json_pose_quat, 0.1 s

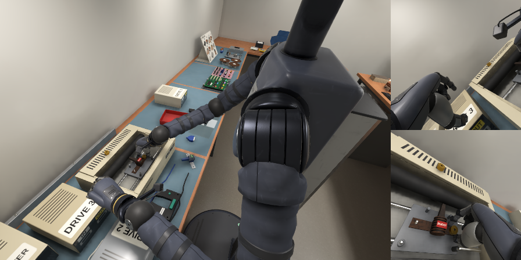R 522 -27 59, 0 0 -100, 96 -28 0, 1, tips 2 35 124, 29 59 126, 7 44 70, -10 41 63, -21 41 57. L 487 262 180, 57 -6 -82, -78 26 -56, 40, tips 15 -9 124, 15 -84 126, 6 -44 74, -10 -40 66, -22 -39 60. Base. Camera 130 491 764, 21 -74 -63, -93 -35 10
{"right": {"position": [0.522, -0.027, 0.059], "rotation": [0.001, -0.799, -0.602, 0.000], "gripper": 0.001, "thumb": [0.002, 0.035, 0.124], "index": [0.029, 0.059, 0.126], "middle": [0.007, 0.044, 0.070], "ring": [-0.010, 0.041, 0.063], "little": [-0.021, 0.041, 0.057]}, "left": {"position": [0.487, 0.262, 0.180], "rotation": [0.220, -0.572, 0.763, -0.204], "gripper": 0.040, "thumb": [0.015, -0.009, 0.124], "index": [0.015, -0.084, 0.126], "middle": [0.006, -0.044, 0.074], "ring": [-0.010, -0.040, 0.066], "little": [-0.022, -0.039, 0.060]}, "base": [0.000, 0.000, 0.000]}

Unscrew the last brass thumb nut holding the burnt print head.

{"right": {"position": [0.522, -0.026, 0.059], "gripper": 0.011, "thumb": [0.012, 0.028, 0.124], "index": [0.019, 0.066, 0.126], "middle": [0.006, 0.044, 0.070], "ring": [-0.010, 0.041, 0.062], "little": [-0.021, 0.041, 0.056]}, "left": {"position": [0.487, 0.262, 0.181], "gripper": 0.039, "index": [0.015, -0.085, 0.126], "little": [-0.021, -0.039, 0.060]}}
